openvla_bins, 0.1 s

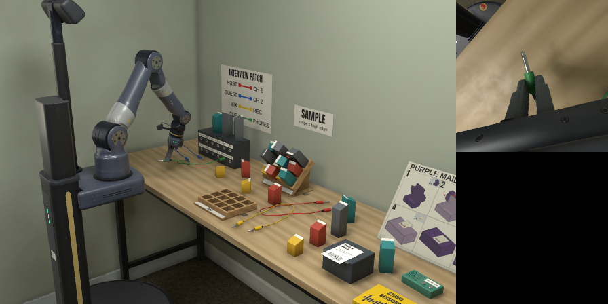R -293 33 2476, -33 91 25, -14 -31 94, 13. Base. Camera 884, -1 -95 -31

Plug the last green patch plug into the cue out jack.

132 126 129 128 142 133 0 128 128 128
